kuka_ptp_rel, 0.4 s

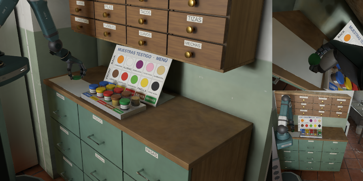R joints -55 29 135 -21 0, 302 376 933, 0 0 -100, 58 82 0, 46, tips 15 16 124, 22 78 126, 4 77 125. Torso joints 707. Base. Camera 1117 -1047 1500, -28 88 -38, 95 30 0

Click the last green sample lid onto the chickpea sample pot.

PTP_REL {A1 10.88, A2 -0.47, A3 -5.11, A4 5.39, A5 -0.14}
GRIP(31.3)
